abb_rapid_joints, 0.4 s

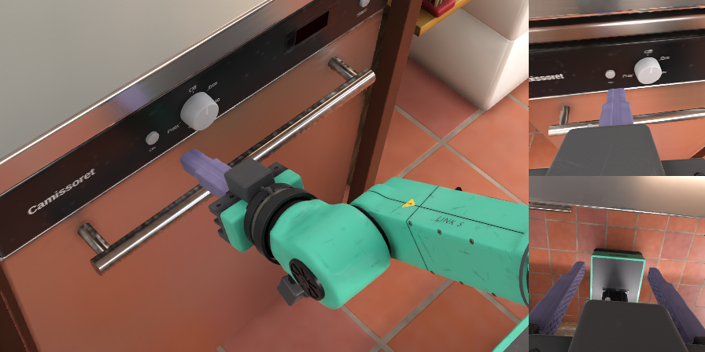R joints 111 7 -97 57 -70 98 -130, 465 37 980, 0 0 -100, 0 -100 0, 80. L joints 28 102 -67 107 96 16 -2, 499 486 820, 91 -9 -41, -7 -100 5, 0. Torso joints 652. Camera 98 801 1492, 41 -43 -81, -68 -73 4
T_ROB_R: MoveAbsJ [111.0,6.7,-96.7,56.5,-70.3,98.0,-130.0], vmax, fine, tool0;
T_ROB_R: g_MoveTo 80.0;
T_ROB_L: MoveAbsJ [27.8,102.4,-67.0,107.1,96.2,15.9,-2.1], vmax, fine, tool0;
T_ROB_L: g_MoveTo 0.0;
Set_torso [651.7];

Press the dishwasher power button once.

T_ROB_L: MoveAbsJ [24.6,91.7,-73.3,99.3,96.5,42.2,-9.1], vmax, fine, tool0;
